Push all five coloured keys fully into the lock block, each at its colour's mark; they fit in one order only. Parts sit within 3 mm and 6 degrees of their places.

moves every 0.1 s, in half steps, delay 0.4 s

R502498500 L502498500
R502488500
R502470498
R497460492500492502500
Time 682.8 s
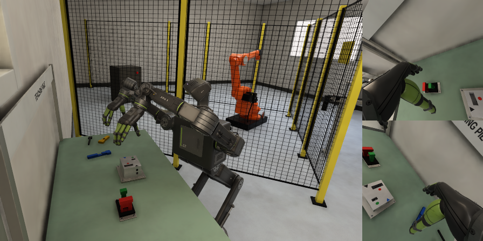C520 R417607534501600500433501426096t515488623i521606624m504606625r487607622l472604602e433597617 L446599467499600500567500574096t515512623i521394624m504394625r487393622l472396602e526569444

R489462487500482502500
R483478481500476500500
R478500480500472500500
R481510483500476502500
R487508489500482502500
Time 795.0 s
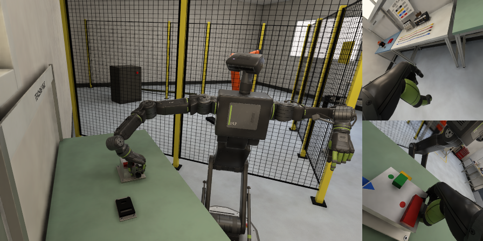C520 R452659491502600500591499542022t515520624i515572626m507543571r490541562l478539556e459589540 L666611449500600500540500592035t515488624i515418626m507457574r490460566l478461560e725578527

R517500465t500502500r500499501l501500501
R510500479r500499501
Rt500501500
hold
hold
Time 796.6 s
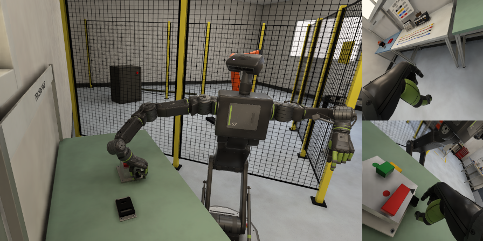C520 R456660482502600500591499542020t515522624i515571626m507543574r490540566l479539559e460590533 L666611449500600500540500592035t515488624i515418626m507457574r490460566l478461560e725579527

Rt500504500i501494500
Rt500504500i501494500
Rt499504500i500494500
Rt499505500i500495500
Rt500505500
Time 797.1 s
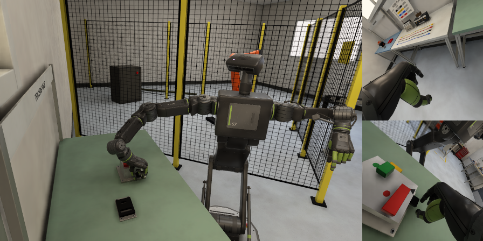C520 R456660483502600500591499542011t515528624i515565626m507543574r490540566l479539559e460590533 L666611449500600500540500592035t515488624i515418626m507457574r490460566l478461560e725578527

Rt500505500
Rt501505498i501495498
R500498502t500502500i500500499
R497500510i500501500
R493502519
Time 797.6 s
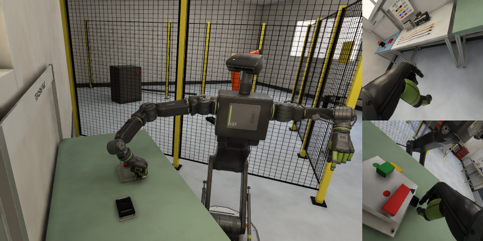C520 R456660483502600500591499542000t515535625i516556626m507543574r490540566l479539559e460590533 L666611449500600500540500592035t515488624i515418626m507457574r490460566l478461560e725578527

R490500523
R490500525
R492500523
R493500515i500499500
R500498500
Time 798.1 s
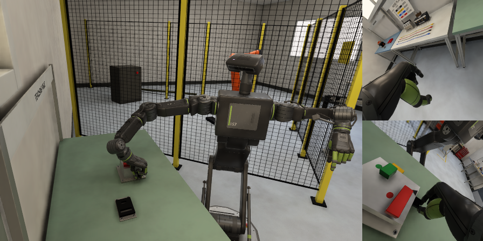C520 R455660484502600499591499542000t514538624i516556625m507543574r490540566l479539559e460590534 L666611449500600500540500592035t515488624i515418626m507457574r490460566l478461560e725578527

R507496487t502500500
R507496487
Rt501500500
Rt499500500
R502498500t499500500
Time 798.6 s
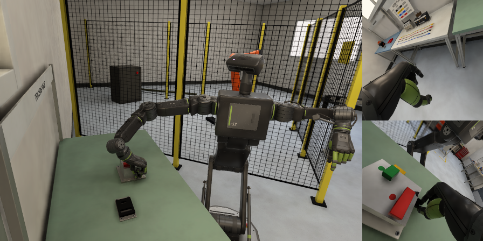C520 R455660485502600500591499542000t515538625i516556626m507543574r490540566l479539559e460590535 L666611449500600500540500592035t515488624i515418626m507457574r490460566l478461560e725578527

hold
hold
hold
R502498500
hold
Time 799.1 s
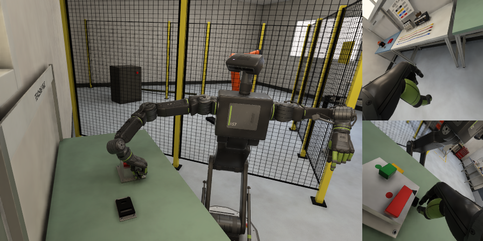C520 R455660484502600500591499542000t515538624i516556626m507543574r490540566l479539559e460590534 L666611449500600500540500592035t515488624i515418626m507457574r490460566l478461560e725578527

hold
hold
Rt500488500i499512500
Rt500476500i499524500
Rt500477500i499523500
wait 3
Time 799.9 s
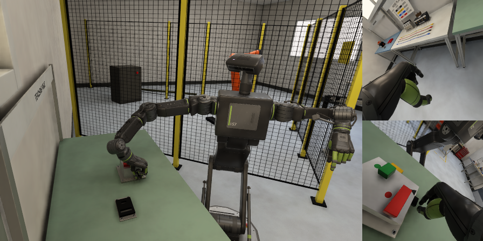C520 R456660483502600500591499542000t515536625i516557626m507543574r490540566l479539559e460590534 L666611449500600500540500592035t515488624i515418626m507457574r490460566l478461560e725578527

Rt500499500i500501500
hold
hold
hold
R502486498
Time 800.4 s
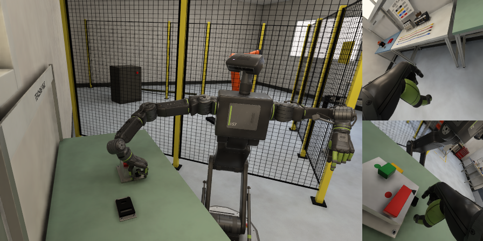C520 R456660483502600500591499542033t515514625i515580626m507543574r490540566l479539559e460590534 L666611449500600500540500592035t515488624i515418626m507457574r490460566l478461560e725578527

R505462492
R513438485500508500500
R523422480500522500500
R533424481500536500500
R537440485500548500500
R539450487500552500500
R539454489498554500500
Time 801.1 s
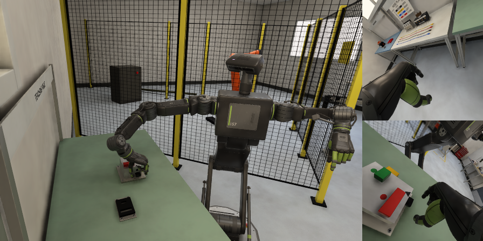C520 R457653481502600500592499540034t515513625i515581626m507543574r490540566l479539559e460588535 L666611449500600500540500592035t515488624i515418626m507457574r490460566l478461560e725579527

R539454489498556500500
R539454489500554500500
R539454489500554500500
R539452489498556500500
R537452489498556500500
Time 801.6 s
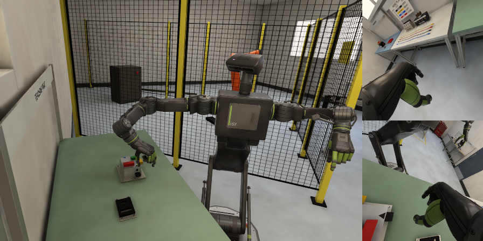C520 R467637477501600499600499497034t515513625i515581626m507543574r490540566l479539559e458583545 L666611449500600500540500592035t515488624i515418626m507457574r490460566l478461560e725578527

R539454489500554500500
R537456489500552498500
R535458489500550498500
R529464492500540500500
R520474495500528500500
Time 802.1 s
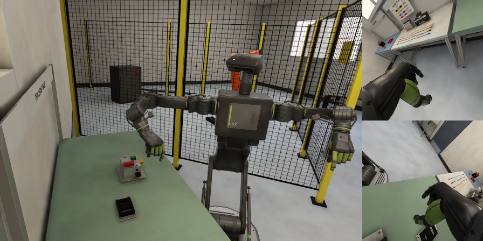C520 R477624474500600499585500448034t515513625i515581626m507543574r490540566l479539559e459579558 L666611449500600500540500592035t515488624i515418626m507457574r490460566l478461560e725578527

R512486495500518500500
R504494498
hold
hold
hold
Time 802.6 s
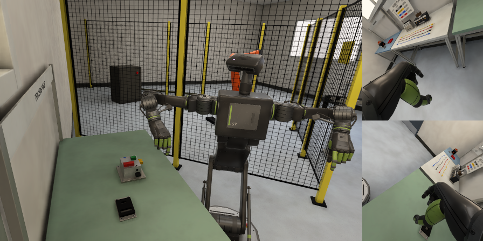C520 R485615472500600500560500420034t515513625i515581626m507543574r490540566l479539559e459578562 L666611449500600500540500592035t515488624i515418626m507457574r490460566l478461560e725578527

hold
hold
hold
hold
hold
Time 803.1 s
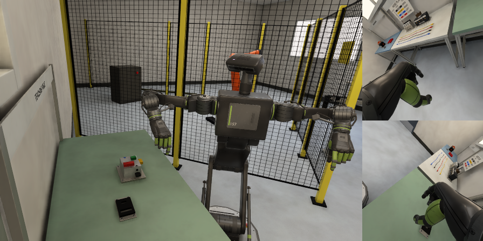C520 R486614471500600500555500417034t515513625i515581626m507543574r490540566l479539559e459578562 L666611449500600500540500592035t515488624i515418626m507457574r490460566l478461560e725578527

hold
hold
hold
hold
hold
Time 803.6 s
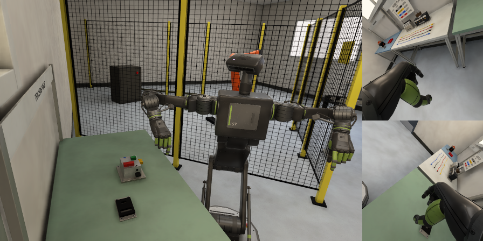C520 R486614471500600500555500417034t515513625i515581626m507543574r490540566l479539559e459578562 L666611449500600500540500592035t515488624i515418626m507457574r490460566l478461560e725578527

done
